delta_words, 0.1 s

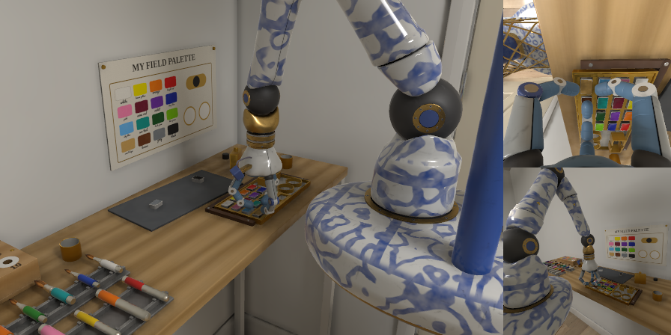R 22 451 883, 0 100 0, -46 0 89, 26, tips 0 -21 133, 18 11 133, -18 10 132. Base. Camera 474, 0 37 93, 100 -1 0

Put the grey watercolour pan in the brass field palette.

R left 24 up 10 away 5 ccw 1 open 1t500500500i501500500m499500500 B500500500
